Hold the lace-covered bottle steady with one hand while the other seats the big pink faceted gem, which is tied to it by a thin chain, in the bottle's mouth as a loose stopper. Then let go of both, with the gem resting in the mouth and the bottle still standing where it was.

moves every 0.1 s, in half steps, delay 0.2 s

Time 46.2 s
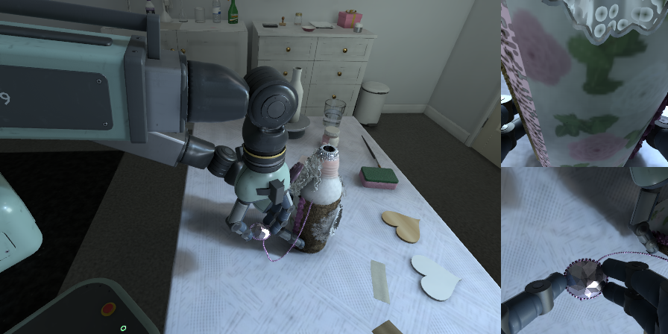C537 R505592333502600501587498549030t500476645i512523646m488523646e479529326 L534620358581540457453500412088t500554646i512450646m488449647e462584380

R530398509500512500500
R532398511500514500500
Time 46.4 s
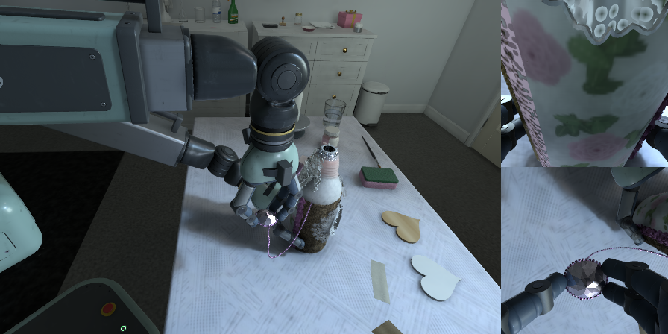C537 R508581333502600501590497544030t500476645i512523646m488523646e482520327 L534620358581540457453500412088t500554646i512450646m488449647e462584380

R536402515500516500500
R543408523500514500500
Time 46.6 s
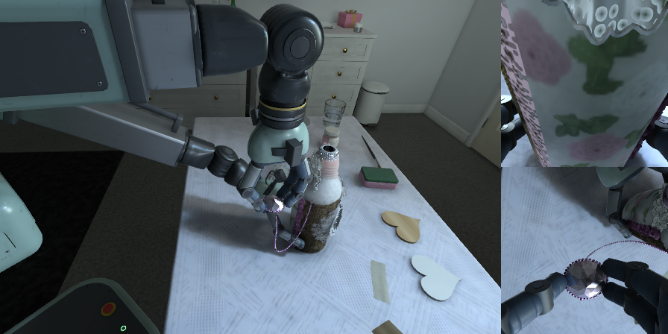C537 R511573334502600501591497541030t500476645i512523646m488523646e485513327 L534620358581540457453500412088t500554646i512450646m488449647e462584380

R553416532500512500500
R561430542500510500500
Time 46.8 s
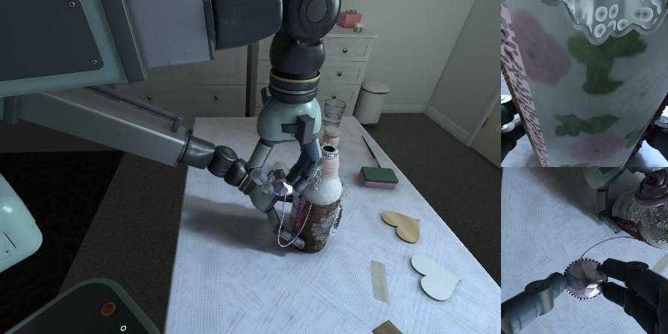C537 R514565335502600501593497537030t500476645i512523646m488523646e488507329 L534620358581540457453500412088t500554646i512450646m488449647e462584380

R566448548498510500500
R568466552500508500500
